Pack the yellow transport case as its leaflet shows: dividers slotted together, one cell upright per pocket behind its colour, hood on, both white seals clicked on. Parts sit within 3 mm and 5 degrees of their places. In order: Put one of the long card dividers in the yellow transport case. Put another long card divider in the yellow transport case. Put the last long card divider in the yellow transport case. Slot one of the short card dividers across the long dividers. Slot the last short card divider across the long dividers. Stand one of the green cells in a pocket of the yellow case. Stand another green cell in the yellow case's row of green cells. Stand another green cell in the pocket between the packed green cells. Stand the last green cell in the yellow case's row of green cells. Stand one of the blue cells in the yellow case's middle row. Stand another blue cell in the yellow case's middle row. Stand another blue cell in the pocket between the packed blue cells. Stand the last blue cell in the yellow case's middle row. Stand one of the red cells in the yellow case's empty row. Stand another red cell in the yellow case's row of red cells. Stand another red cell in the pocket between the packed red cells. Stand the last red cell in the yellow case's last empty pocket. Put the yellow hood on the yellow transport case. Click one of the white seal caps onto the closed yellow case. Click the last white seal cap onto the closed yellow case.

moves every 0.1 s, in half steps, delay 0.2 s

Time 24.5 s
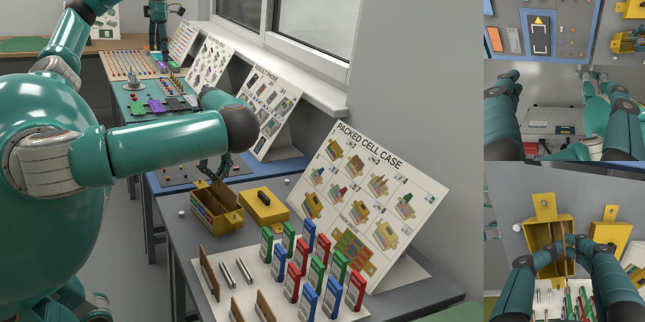C527 R488645508508600505586491550000t500493644i512506647m488506646e500573433 L442569570501600500537500407126t500575645i512426647m488426647e377547587

hold
R500512500
R500524500
R500530500
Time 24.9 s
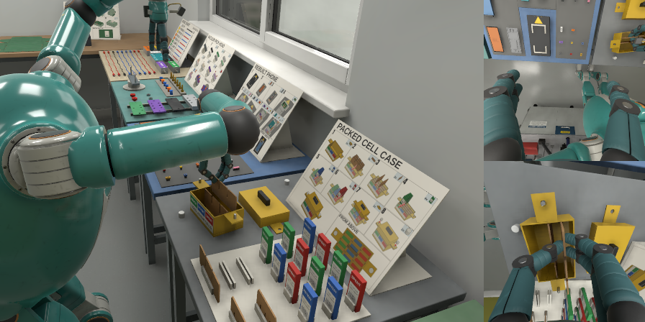C527 R488647508508600505586491550000t500493644i512506647m488506646e501575433 L442569570501600500537500407126t500575645i512426647m488426647e377547587

R500532500
R500528500
R500520500
R500510500
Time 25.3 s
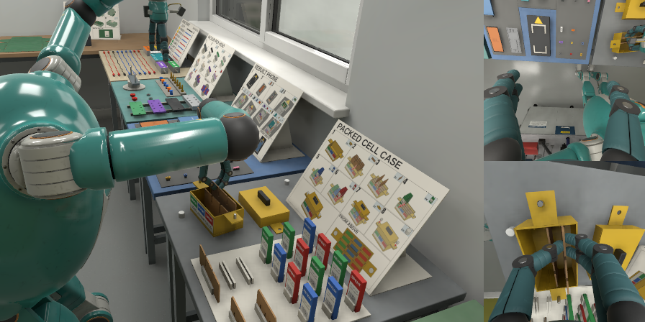C527 R488653508508600505586491550000t500493644i512506647m488506646e501578434 L442569570501600500537500407126t500575645i512426647m488426647e377547587

R500504500
hold
hold
R500496500t500521488i500480489m500483491
R500492500t500507497i500493497m500494498
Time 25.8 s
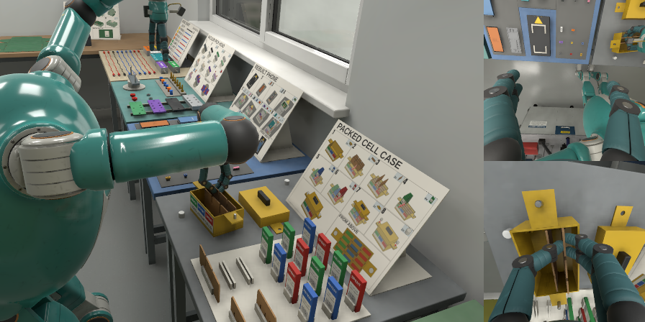C527 R488655508508600505586491550000t500493644i512506647m488506646e501580434 L442569570501600500537500407126t500575645i512426647m488426647e377547587

R500490500t500499500i500501500m500501500
R500490500t500498500i500502500m500502500
R500488500t500497500i500503500m500503500
R500486500t500497500i500504500m500504500
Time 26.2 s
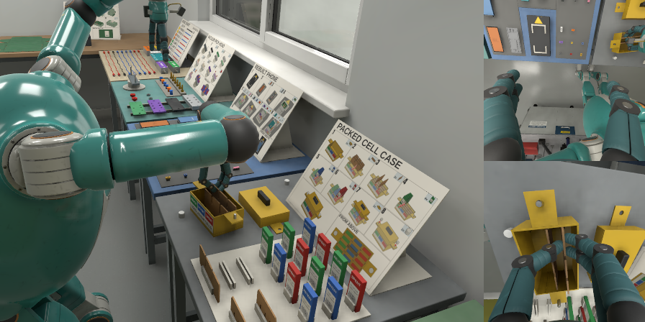C527 R488653508508600505586491550000t500491645i512507647m488507647e501579434 L442569570501600500537500407126t500575645i512426647m488426647e377547587

R500480492498502501500t500487500i500514500m500512500e502482494
R500478479498504501500i500514500m500513500e505478485
R498480451499504502500t500490500m500511500e513480458
R496486425499506504500
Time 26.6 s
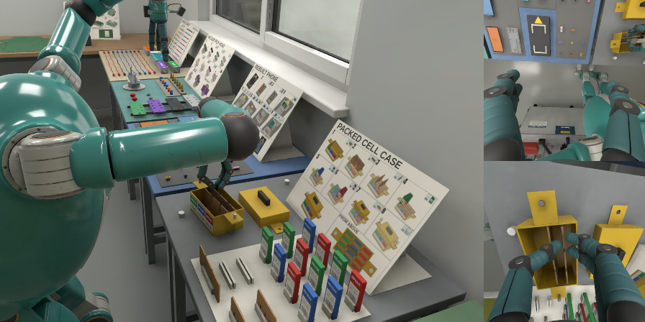C527 R488649506507600504587492549015t500483645i512515647m488515647e501576432 L442569570501600500537500407126t500575645i512426647m488426647e377547587

R495492408497506503500
R494496402497504503500
R495498400497504503500
R495500400e505486409
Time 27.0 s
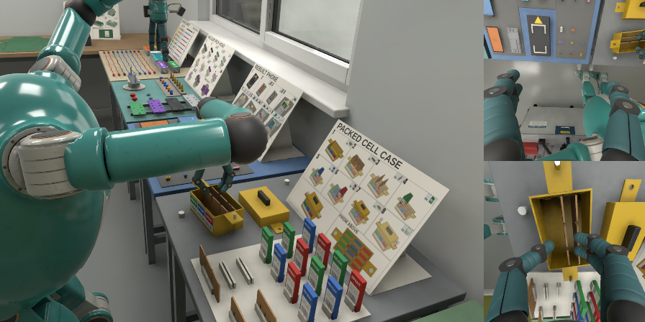C527 R487647490506600503589494546030t500476645i512523647m488523647e505573415 L442569570501600500537500407126t500575645i512426647m488426647e377547587

R497500401498504501500
R497500401
R495504400497504503500
R495504400497504503500
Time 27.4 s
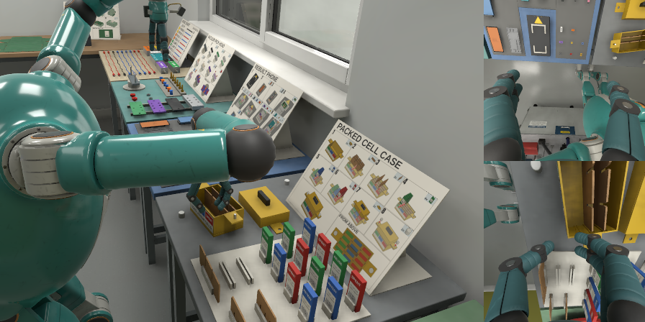C527 R486646470505600502590495544030t500476645i512523647m488523647e505571400 L442569570501600500537500407126t500575645i512426647m488426647e377546587

R495506406497506503500
R496510417497506503500
R498514439497506503500
R499516462497506503500e487496469
